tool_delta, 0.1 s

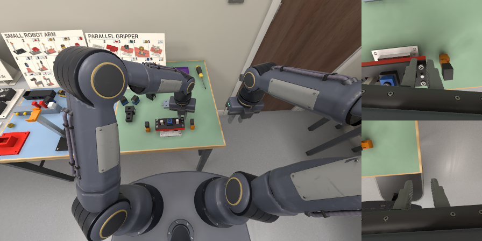R 221 499 313, 0 100 0, 100 0 7, 32. L 7 594 392, 0 100 0, 99 0 -13, 16. Base. Head -4 58. Camera 671, 0 85 53, 100 0 0

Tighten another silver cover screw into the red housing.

R500500500500500500500 L498497500500500441500 B500500500
